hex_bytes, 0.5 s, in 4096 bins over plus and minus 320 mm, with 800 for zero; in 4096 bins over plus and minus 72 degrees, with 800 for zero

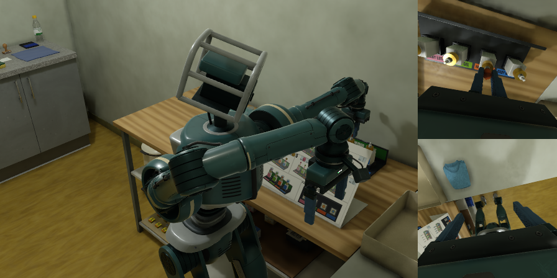R 238 627 764, 0 100 0, -73 0 -69, 110. L 587 934 1624, 0 100 0, 70 0 -72, 17. Base. Camera 1073, -2 50 87, 100 4 0

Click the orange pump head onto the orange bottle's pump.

800800800800800800000801801850800800800FF6800800800
